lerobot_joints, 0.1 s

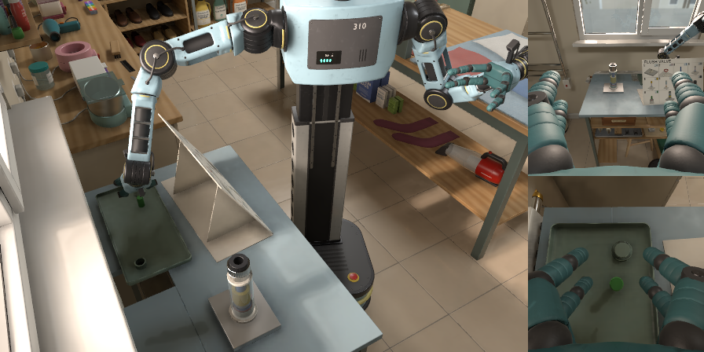R joints 61 81 -113 72 -100 77 65, 173 -643 88, -62 -27 -73, -40 92 0, 56, tips 19 -36 131, 19 36 131, -19 36 131, -19 -36 131. L joints -11 20 50 130 -60 96 -137, 331 271 450, 40 -91 -7, -92 -40 -2, 112, tips 19 66 131, 19 -66 131, -19 -66 131, -19 66 131. Torso joints 813. Base. Camera 1267 -291 1015, -76 4 -65, 8 100 -3
{"right_j1.pos": 61.4, "right_j2.pos": 81.2, "right_j3.pos": -113.5, "right_j4.pos": 72.0, "right_j5.pos": -100.4, "right_j6.pos": 77.0, "right_j7.pos": 65.3, "right_grip.pos": 50, "right_thumb_x.pos": 18.7, "right_thumb_y.pos": -36.1, "right_thumb_z.pos": 131.2, "right_index_x.pos": 18.6, "right_index_y.pos": 36.0, "right_index_z.pos": 131.0, "right_middle_x.pos": -18.6, "right_middle_y.pos": 35.6, "right_middle_z.pos": 130.8, "right_ring_x.pos": -18.6, "right_ring_y.pos": -35.7, "right_ring_z.pos": 130.9, "left_j1.pos": -10.9, "left_j2.pos": 20.2, "left_j3.pos": 50.2, "left_j4.pos": 129.6, "left_j5.pos": -59.6, "left_j6.pos": 96.0, "left_j7.pos": -137.2, "left_grip.pos": 100, "left_thumb_x.pos": 18.6, "left_thumb_y.pos": 66.1, "left_thumb_z.pos": 131.0, "left_index_x.pos": 18.6, "left_index_y.pos": -66.2, "left_index_z.pos": 131.0, "left_middle_x.pos": -18.6, "left_middle_y.pos": -66.2, "left_middle_z.pos": 131.0, "left_ring_x.pos": -18.6, "left_ring_y.pos": 66.2, "left_ring_z.pos": 131.0, "t1.pos": 812.6, "forward.pos": 0.0, "left.pos": 0.0, "turn_left.pos": 0.0}

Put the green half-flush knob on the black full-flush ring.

{"right_j1.pos": 63.4, "right_j2.pos": 79.7, "right_j3.pos": -117.5, "right_j4.pos": 70.8, "right_j5.pos": -99.1, "right_j6.pos": 75.0, "right_j7.pos": 65.5, "right_grip.pos": 50, "right_thumb_x.pos": 18.7, "right_thumb_y.pos": -36.2, "right_thumb_z.pos": 131.2, "right_index_x.pos": 18.6, "right_index_y.pos": 36.3, "right_index_z.pos": 131.0, "right_middle_x.pos": -18.6, "right_middle_y.pos": 35.3, "right_middle_z.pos": 130.8, "right_ring_x.pos": -18.6, "right_ring_y.pos": -35.3, "right_ring_z.pos": 131.0, "left_j1.pos": -11.0, "left_j2.pos": 20.1, "left_j3.pos": 50.2, "left_j4.pos": 129.5, "left_j5.pos": -59.6, "left_j6.pos": 96.0, "left_j7.pos": -137.3, "left_grip.pos": 100, "left_thumb_x.pos": 18.6, "left_thumb_y.pos": 66.1, "left_thumb_z.pos": 131.0, "left_index_x.pos": 18.6, "left_index_y.pos": -66.2, "left_index_z.pos": 131.0, "left_middle_x.pos": -18.6, "left_middle_y.pos": -66.2, "left_middle_z.pos": 131.0, "left_ring_x.pos": -18.6, "left_ring_y.pos": 66.2, "left_ring_z.pos": 131.0, "t1.pos": 813.0, "forward.pos": 0.0, "left.pos": -0.1, "turn_left.pos": 0.0}
